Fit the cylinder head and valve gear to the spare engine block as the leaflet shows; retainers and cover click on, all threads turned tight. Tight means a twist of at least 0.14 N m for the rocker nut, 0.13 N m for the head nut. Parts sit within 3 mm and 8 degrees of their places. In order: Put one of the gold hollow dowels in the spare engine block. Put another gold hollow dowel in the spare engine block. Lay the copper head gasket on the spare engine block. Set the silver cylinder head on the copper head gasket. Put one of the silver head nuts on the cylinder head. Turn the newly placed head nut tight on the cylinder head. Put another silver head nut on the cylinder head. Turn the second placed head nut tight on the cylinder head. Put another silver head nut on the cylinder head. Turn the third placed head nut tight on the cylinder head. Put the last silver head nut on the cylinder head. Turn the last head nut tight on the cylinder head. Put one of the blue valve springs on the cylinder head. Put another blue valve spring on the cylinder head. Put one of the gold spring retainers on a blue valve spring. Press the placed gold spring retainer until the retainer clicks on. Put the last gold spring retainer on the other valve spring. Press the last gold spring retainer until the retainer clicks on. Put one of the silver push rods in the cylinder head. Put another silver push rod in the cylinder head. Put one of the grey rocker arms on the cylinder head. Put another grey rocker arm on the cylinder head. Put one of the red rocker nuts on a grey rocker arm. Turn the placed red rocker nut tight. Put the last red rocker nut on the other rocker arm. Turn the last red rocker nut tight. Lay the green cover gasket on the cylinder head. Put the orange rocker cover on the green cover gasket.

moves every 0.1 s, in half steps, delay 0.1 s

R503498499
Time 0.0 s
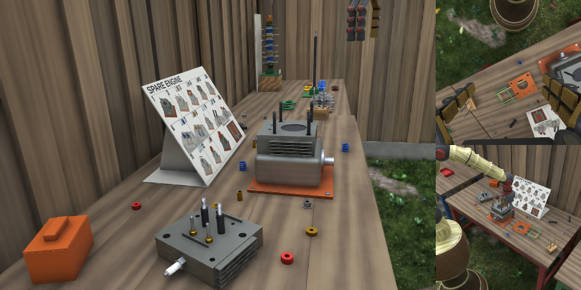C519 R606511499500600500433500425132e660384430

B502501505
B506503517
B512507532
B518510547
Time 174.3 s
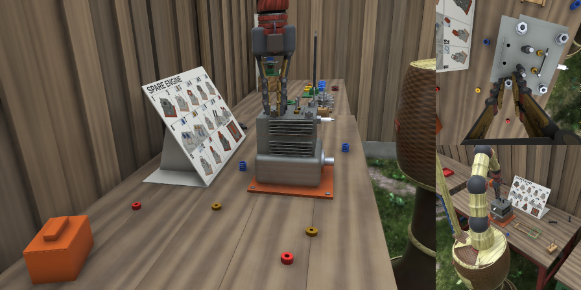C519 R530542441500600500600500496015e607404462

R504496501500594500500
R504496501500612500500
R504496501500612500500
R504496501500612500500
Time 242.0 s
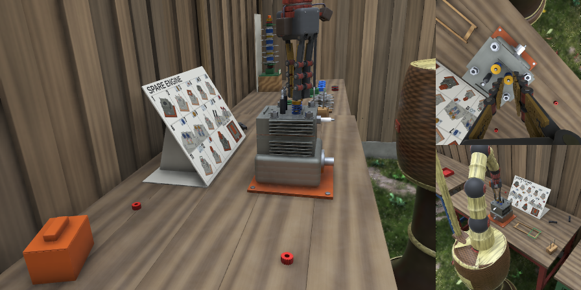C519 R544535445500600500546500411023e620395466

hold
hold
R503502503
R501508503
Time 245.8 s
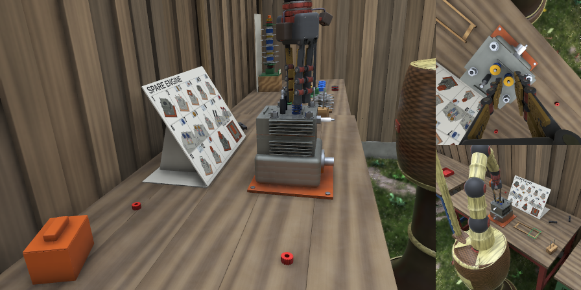C519 R544535446499600500546500411027e620395466

R519436547500508500500
R528442581500510500500
R537460607501512498500
R542478619501514498500
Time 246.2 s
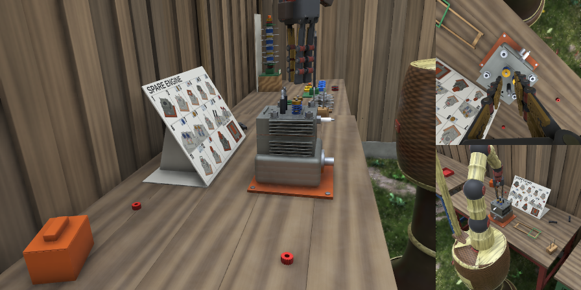C519 R548524458499600500540500408022e631388474

R543490622501512498500
R543498622503512499500
R542502619502514501500
R543506620502514501500
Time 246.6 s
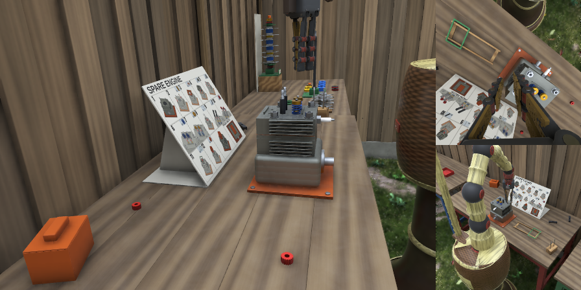C519 R556522481500600499532499405022e636386481

R545508623503512499500
R543510622503512499500
R543514622503512499500
R543516622503512499500
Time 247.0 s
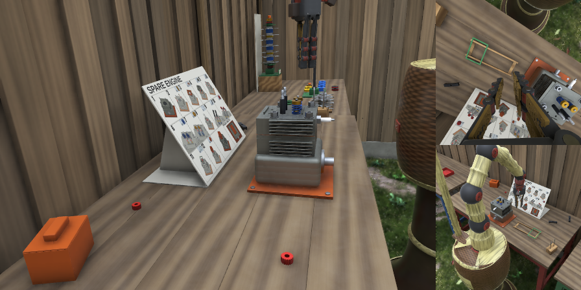C519 R565525510499600498522499402022e640385491

R543516622503514499500
R543516622504514499500
R543520622504512499500
R541520621503512499500
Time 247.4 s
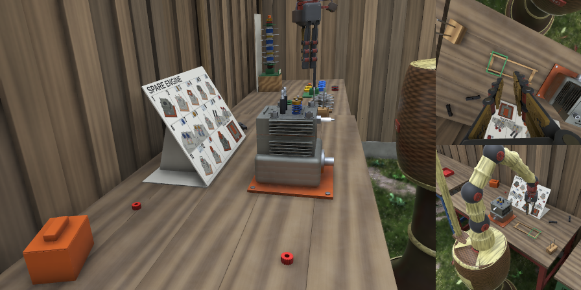C519 R573528533500600499513499401022e640387498

R542522619503512499500
R542526619503512499500
R542530619503514499500
R540534619504514499500
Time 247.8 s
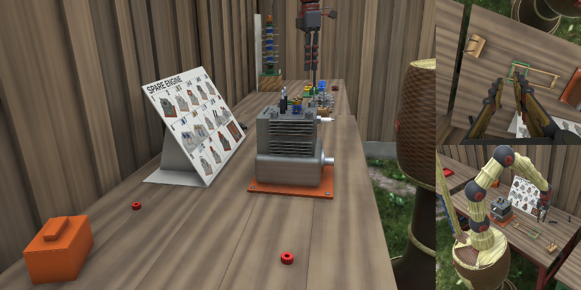C519 R582533559500600498505498400022e638391511

R539538614504512499500
R536544600503510499500
R529550583502510501500
R519546554504508501500
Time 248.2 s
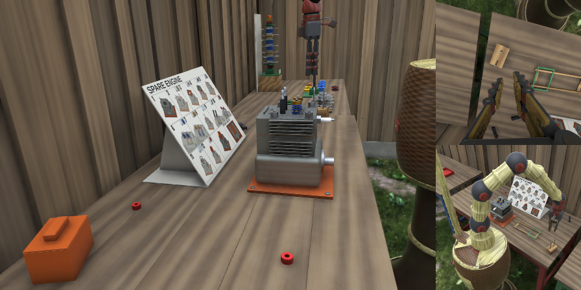C519 R590543586500600498494498400022e636401530

R510538525504506499500
R504524508
R503514499
R501506498
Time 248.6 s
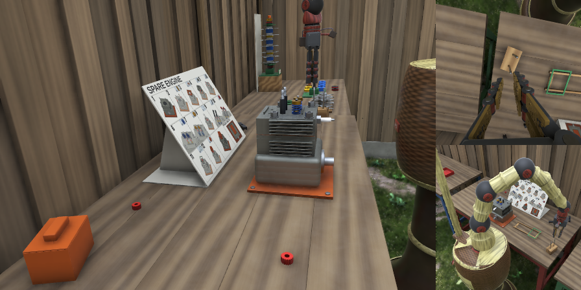C519 R592551591500600499491499400022e635404534

hold
hold
hold
R501496496
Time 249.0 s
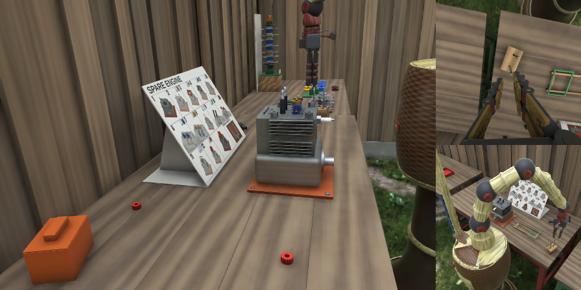C519 R592552591500600500491500400022e634405534

hold
R501496496
R500496494
R500496494
hold
R501496496
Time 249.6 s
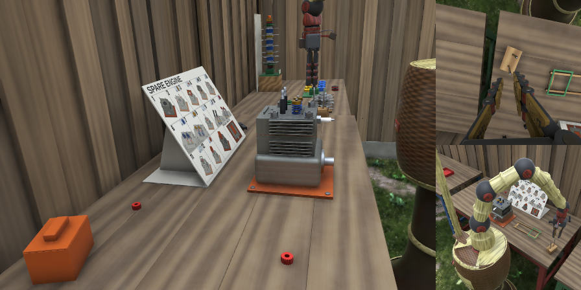C519 R592552591500600500491500400022e634405534

hold
R503498497
R508504496
R512514496
R510530495
R503540497
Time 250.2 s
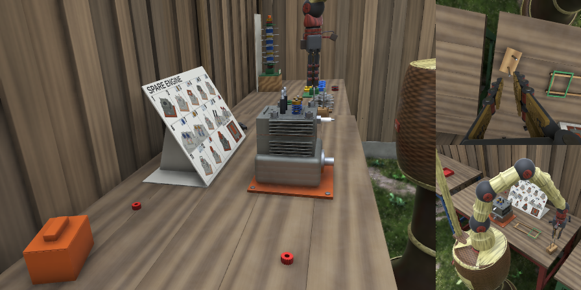C519 R593554590500600500491500400022e634405535

R501536498
R501522498
hold
hold
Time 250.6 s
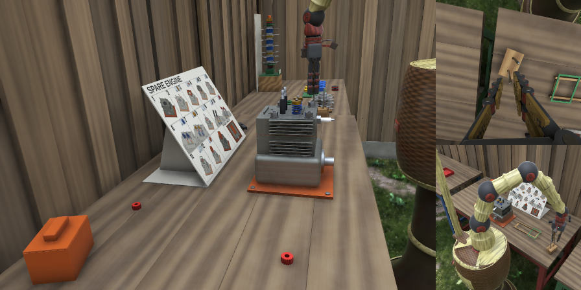C519 R594562591500600500491500400022e632410538

hold
R501498498500500500478
hold
hold
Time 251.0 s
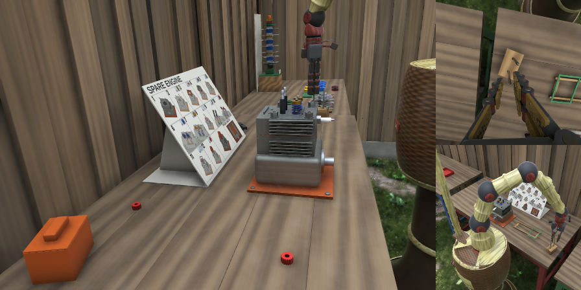C519 R594562590500600500491500400022e632410538

hold
hold
hold
hold
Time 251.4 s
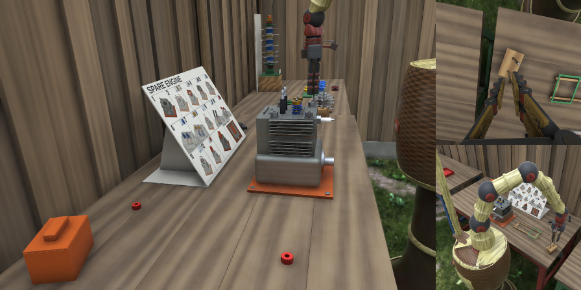C519 R594562590500600500491500400008e632410538

hold
hold
hold
hold
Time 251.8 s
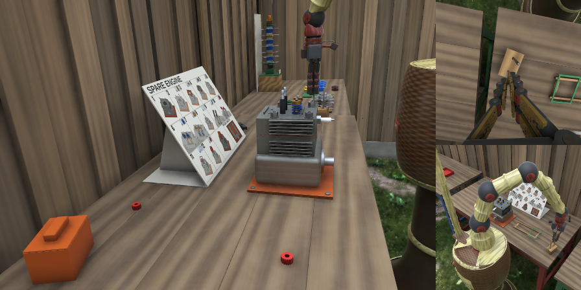C519 R594562590500600500491500400004e632410538

hold
R501482498
R501464498
R501436496
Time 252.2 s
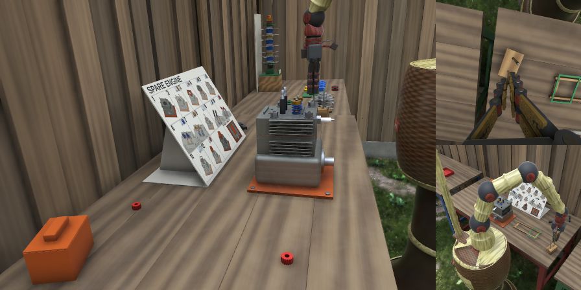C519 R594561591500600500491500400004e632409538

R498416489
R481408459500502500500
R465416426498504499500
R455432403498506499500
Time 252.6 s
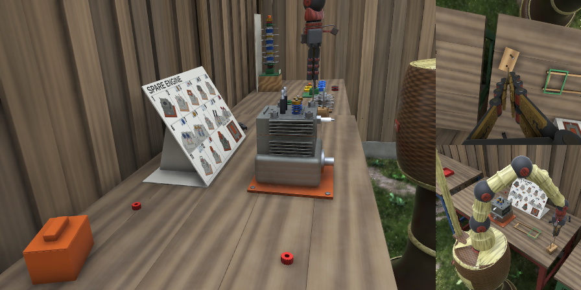C519 R592545587499600500490500400004e636400529

R449444394498506499500
R447452389498504499500
R447456389498504499500
R447460389497506501500
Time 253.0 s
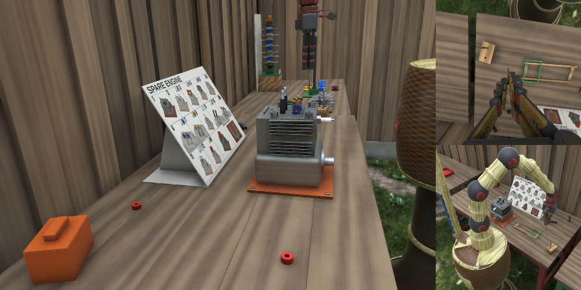C519 R580532562500600501486501401004e638390510

R447462387497506501500
R447462387497504501500
R447464387497504501500
R446466386497506501500
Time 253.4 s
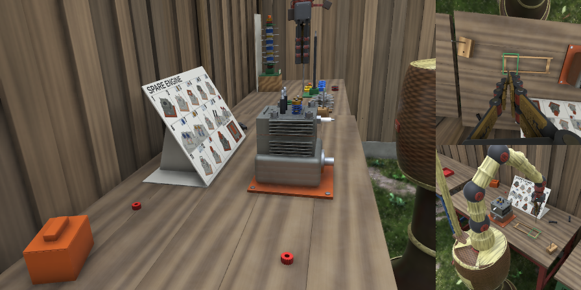C519 R570525541500600501483501402004e638387501

R445466388497506501500
R445468388497504501500
R446468386497504501500
R446470386497506501500
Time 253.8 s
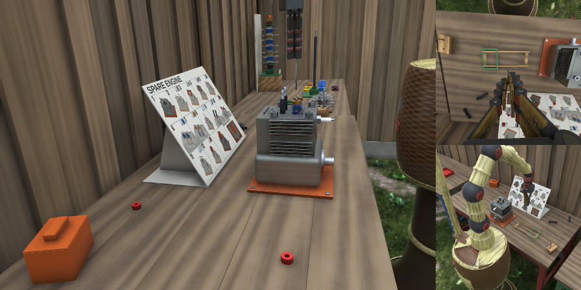C519 R556517514500600501479501402004e637385489

R445472388497506501500
R445474388498504499500
R446476386497504501500
R446480386497506501500
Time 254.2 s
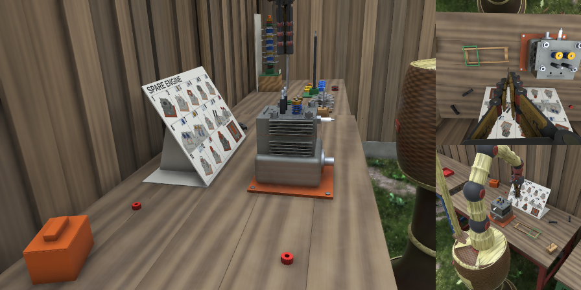C519 R546512492501600501475501403004e633385484

R447488387497506501500
R448500396497504501500
R454512409497504501500
R471524438
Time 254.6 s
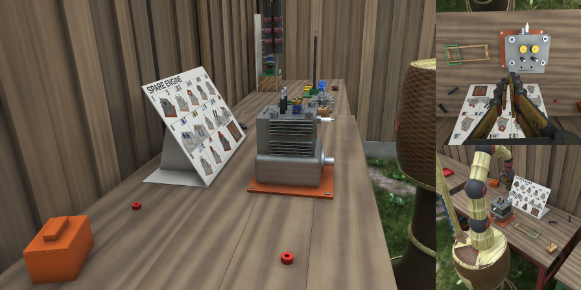C519 R534510468500600501472501404004e625388476

R488530470
R497524490
R502514501499502502500
hold
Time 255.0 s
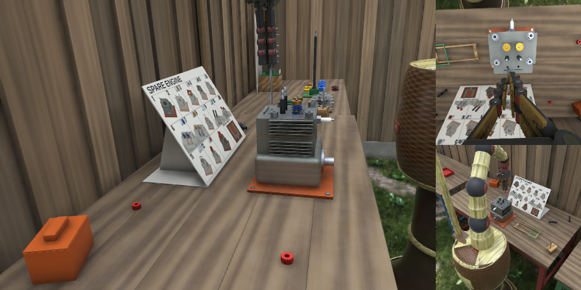C519 R530516459500600500470500404004e619392472

R502500501
hold
hold
hold
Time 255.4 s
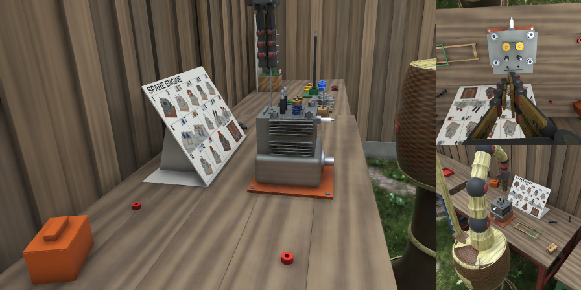C519 R530517459500600500470500405004e619392472

hold
R503496503
R504496506
R504496506
hold
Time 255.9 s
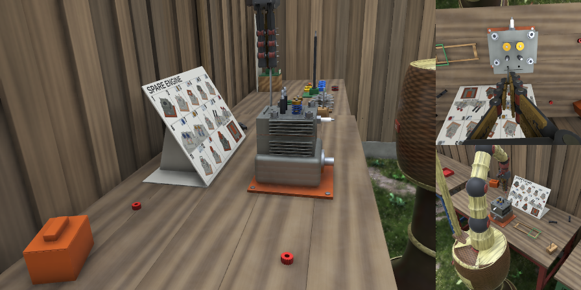C519 R530517460500600500470500405004e619392472

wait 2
R504498501
R506500502
R506504502
R504506501
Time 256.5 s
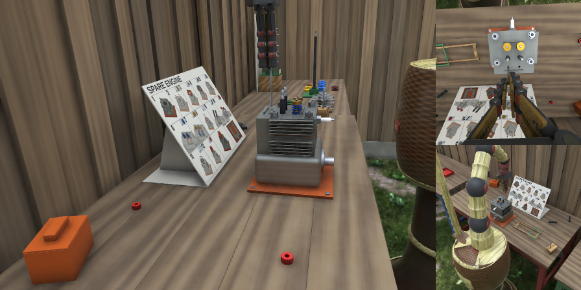C519 R530517460500600500470500405004e619392472

R504510501
R504514501
R504524501
R502534501
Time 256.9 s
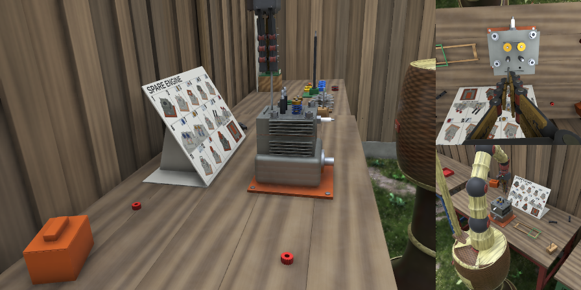C519 R530520460500600500470500405004e618393472

R504548501
R502556501
R504558501
R504552501
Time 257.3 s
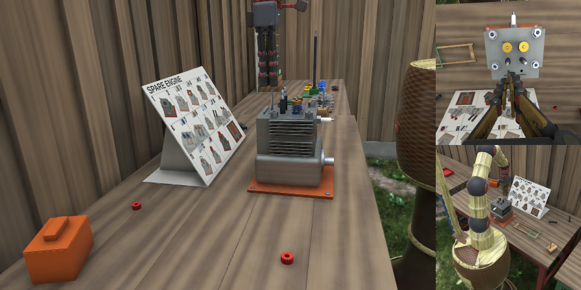C519 R530531460500600500470500405004e613397471

R504536501
R504522501
R504514501
R504512501
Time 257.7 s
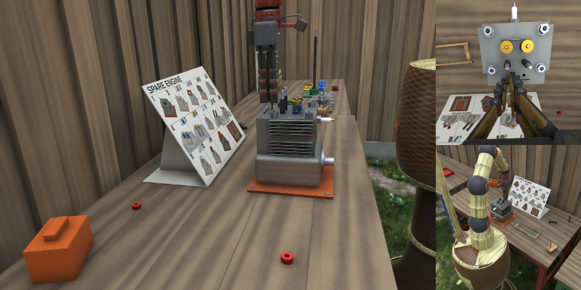C519 R530540460500600500470500405004e609401471

hold
hold
hold
R501496503498500499510
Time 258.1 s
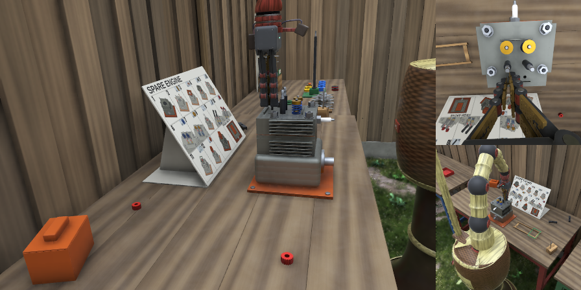C519 R530542460500600500470500405004e608402471

R501496503500500500508
R502498501500500500500
hold
R504496501
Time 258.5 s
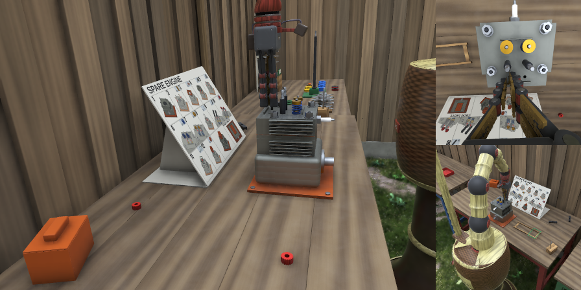C519 R530542460500600500470500405008e608402471

hold
hold
hold
hold
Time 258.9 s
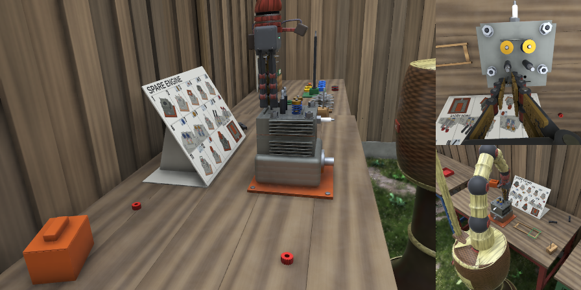C519 R530542460500600500470500405014e608402471

R502484501
R502466501
R504434501
R507414509500500500508
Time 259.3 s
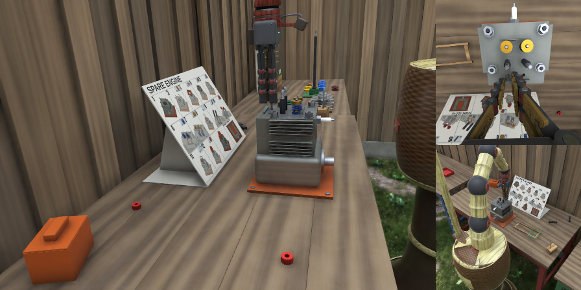C519 R530538460500600500470500405014e609401471

R522408538
R542422571
R557450595
R563476606501502498500
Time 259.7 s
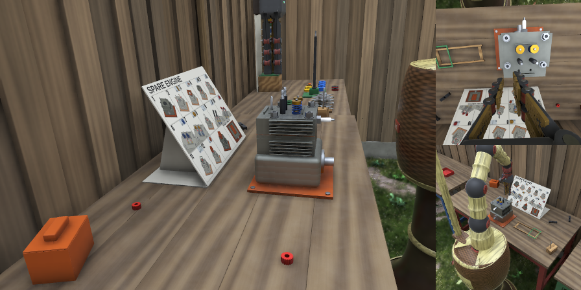C519 R538520473499600499470499405022e624390478

R566496611
R566504611
R568510612501502498500
R568510612
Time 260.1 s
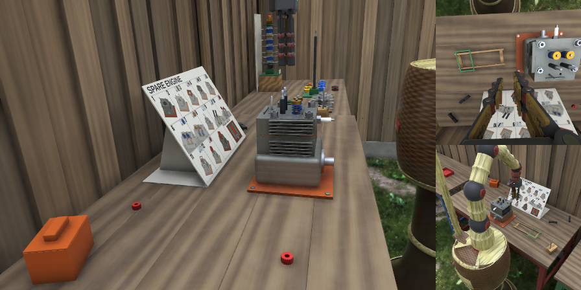C519 R549520494500600499469499405022e631387484

R567514614
R567518614
R566520611503502499500
R566522611
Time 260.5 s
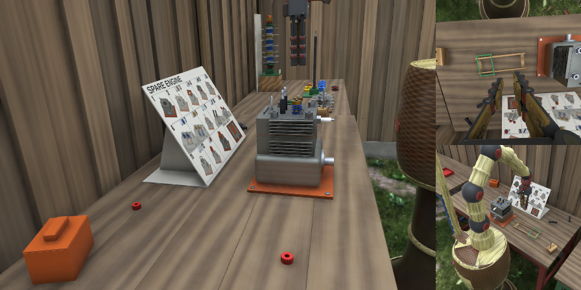C519 R565524521500600499468499405022e639386494

R566522611
R566524611502502501500
R566526611
R566526611
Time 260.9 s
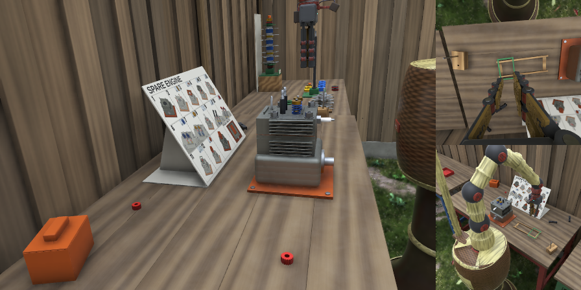C519 R577529542499600498466498406022e641387500

R564528611
R565532609504502499500
R565536607
R562540604
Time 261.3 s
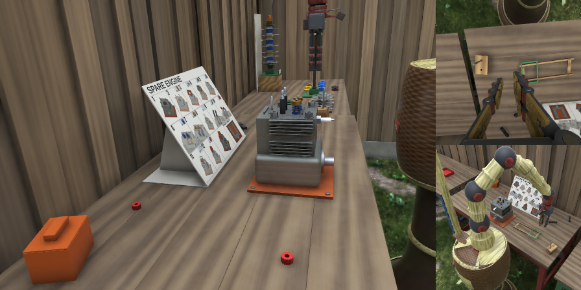C519 R590535566499600499466499406022e641390512

R555548595
R546554578503502499500
R531550550
R517540523
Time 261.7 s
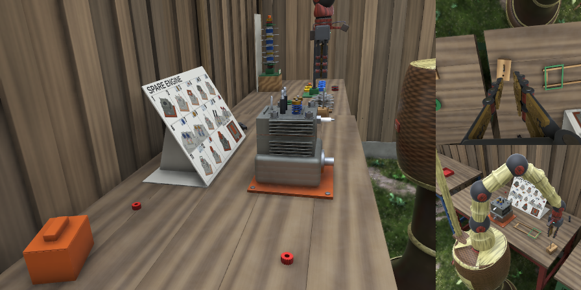C519 R602548586499600499465498406022e641399529

R506526506
R503514499503500499500
R501506496
R501500498
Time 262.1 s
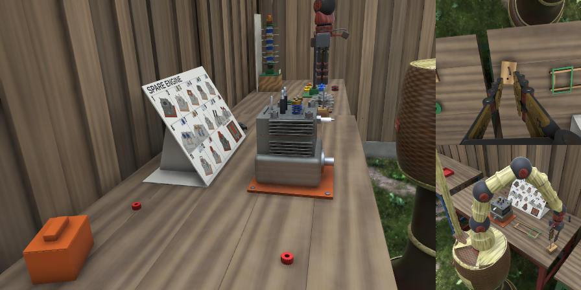C519 R602552587500600500465500406022e640401531

hold
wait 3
R499496496
R498498493
hold
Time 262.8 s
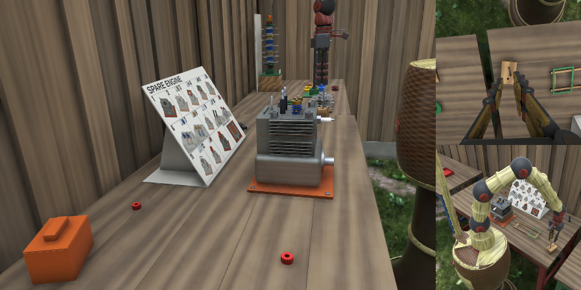C519 R602552587500600500465500406022e639402531

hold
hold
R503504497
R506516496
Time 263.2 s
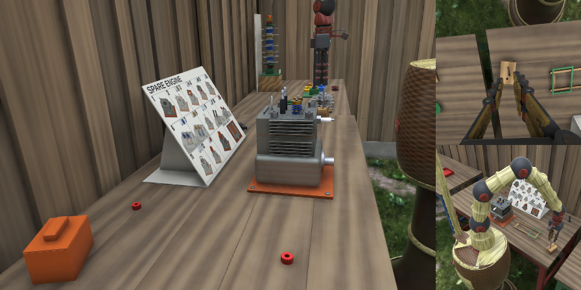C519 R602553586500600500465500406022e639402532

R506530496
R503538497
R501532496
R501520498
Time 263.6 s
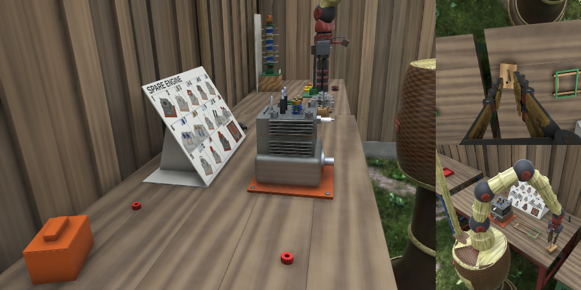C519 R603560586500600500465500406022e637405534

R501506498
hold
hold
R501496498500500500478
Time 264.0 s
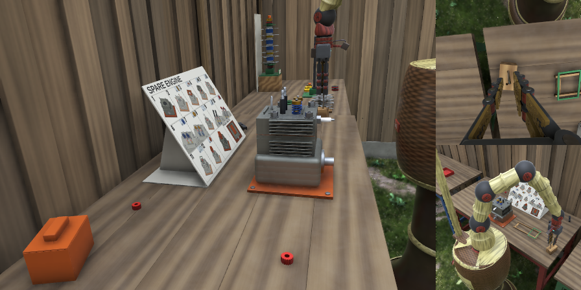C519 R603562586500600500465500406022e637407536

hold
hold
hold
hold
